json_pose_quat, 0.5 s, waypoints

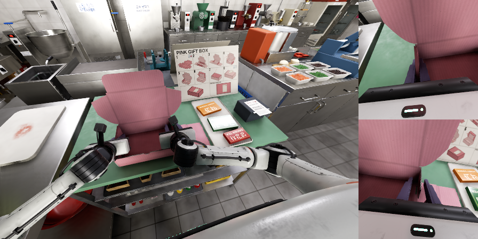R 524 -87 41, 86 -2 -51, -2 -100 0, 39. L 534 150 26, 80 -3 -61, -4 -100 0, 9. Base. Head -15 46. Camera 147 -22 479, 67 -19 -72, -27 -96 0
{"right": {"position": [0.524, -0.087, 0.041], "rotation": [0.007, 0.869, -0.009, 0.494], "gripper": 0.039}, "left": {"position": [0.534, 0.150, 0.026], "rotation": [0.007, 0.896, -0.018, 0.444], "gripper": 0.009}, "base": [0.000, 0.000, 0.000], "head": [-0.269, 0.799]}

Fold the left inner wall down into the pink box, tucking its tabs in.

{"right": {"position": [0.517, -0.088, 0.054], "rotation": [0.009, 0.848, -0.015, 0.530], "gripper": 0.060}, "left": {"position": [0.533, 0.151, 0.020], "rotation": [0.005, 0.899, -0.018, 0.438], "gripper": 0.000}}
